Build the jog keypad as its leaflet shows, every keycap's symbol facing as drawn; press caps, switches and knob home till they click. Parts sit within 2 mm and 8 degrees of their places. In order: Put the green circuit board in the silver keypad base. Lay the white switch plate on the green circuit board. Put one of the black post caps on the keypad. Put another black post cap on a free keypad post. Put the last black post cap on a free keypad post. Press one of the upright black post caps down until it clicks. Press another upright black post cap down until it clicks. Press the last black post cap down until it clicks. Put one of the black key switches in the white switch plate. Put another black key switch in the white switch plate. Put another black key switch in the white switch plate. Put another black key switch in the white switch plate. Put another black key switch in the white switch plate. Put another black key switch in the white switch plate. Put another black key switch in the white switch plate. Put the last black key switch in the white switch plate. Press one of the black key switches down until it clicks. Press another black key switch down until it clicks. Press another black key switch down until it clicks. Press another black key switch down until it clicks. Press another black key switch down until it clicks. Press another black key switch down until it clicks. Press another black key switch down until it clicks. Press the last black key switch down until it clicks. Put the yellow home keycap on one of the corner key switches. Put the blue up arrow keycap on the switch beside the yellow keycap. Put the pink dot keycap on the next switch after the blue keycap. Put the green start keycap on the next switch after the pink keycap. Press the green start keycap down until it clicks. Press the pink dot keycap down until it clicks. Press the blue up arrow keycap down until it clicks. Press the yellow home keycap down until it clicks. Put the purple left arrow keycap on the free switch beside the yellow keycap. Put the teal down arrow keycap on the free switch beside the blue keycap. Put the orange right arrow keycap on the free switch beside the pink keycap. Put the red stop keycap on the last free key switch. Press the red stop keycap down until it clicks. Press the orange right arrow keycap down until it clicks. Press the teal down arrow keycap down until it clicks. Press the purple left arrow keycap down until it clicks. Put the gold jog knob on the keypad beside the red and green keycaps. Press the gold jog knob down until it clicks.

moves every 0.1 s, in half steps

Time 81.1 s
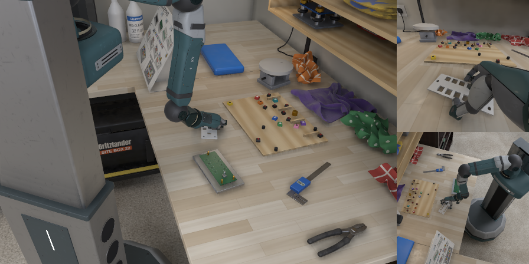C537 R517693516501580559600500499033t518513611i516579610m506543571e497565489

R501494498
R501488498t498504499i500496499
R500484500t499504499i500497499
R500480500t500504499
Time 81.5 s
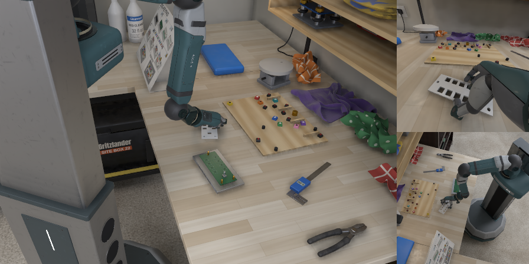C537 R517691516501581559600500498032t516514611i515579610m506543571e497563489

R500470500t501505499i501496499m500500499
R500456500i501495499
R500446500t501506499i501494499
R500446500t501507499m500500499
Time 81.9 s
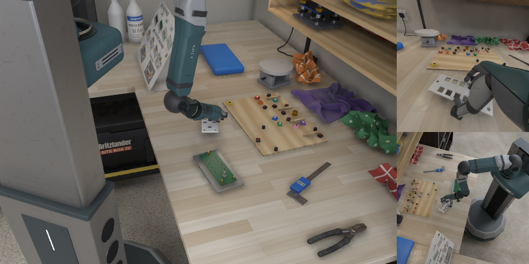C537 R517684516501580559600500498032t516514611i516579610m506543570e498555490

R500466502i501493498
R499486502t501508499i501492498m500500498
Rt501509498
hold
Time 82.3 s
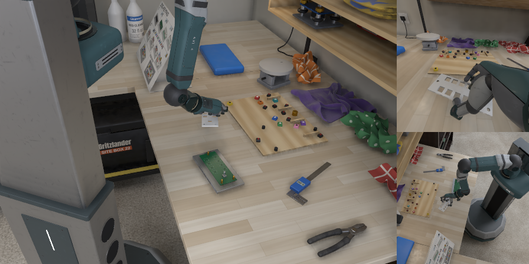C537 R517678516501580559600500499032t517514611i516579610m506543568e498550490

Rt500511498i501490498
B496500504
Rt500512498i501489497m500501499 B490500511
R500500498 B481500522
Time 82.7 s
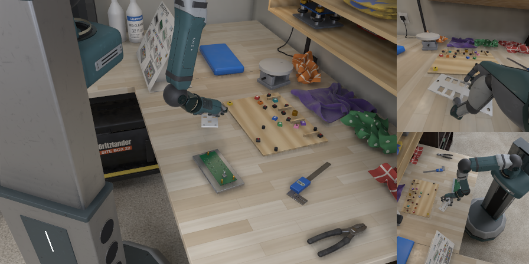C537 R517678515501581559600500499032t517514611i515579611m506544568e498550489

Rt501513497i502487496m500501498 B474499534
B466498545
R498498500t501515497i502486496 B459497554
B452497559
